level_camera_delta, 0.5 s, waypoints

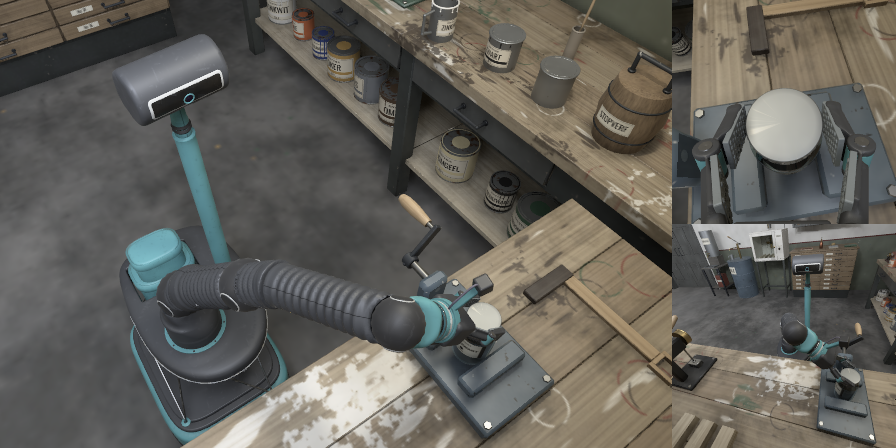R 257 830 441, 72 59 36, 44 0 -90, 60. Camera 990, 0 79 62, 100 0 0

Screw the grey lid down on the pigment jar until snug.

R500500500500551500490
